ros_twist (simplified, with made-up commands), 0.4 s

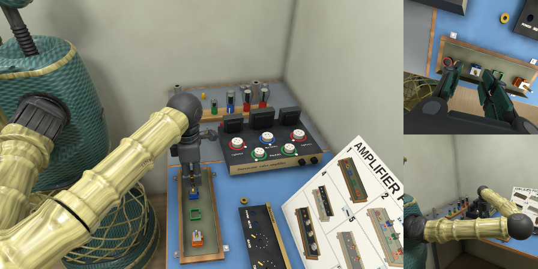R 523 -359 99, 0 1 -100, -2 -100 -1, 44. Base. Camera 525 -875 685, 5 76 -64, 99 -11 -5

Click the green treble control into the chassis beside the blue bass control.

twist: {linear: {x: 0.059, y: 0.205, z: 0.027}, angular: {x: -0.01, y: 0.01, z: 0.02}}
gripper: {position: 0.044}
cmd_vel: {linear: {x: 0.000, y: 0.000}, angular: {z: 0.000}}
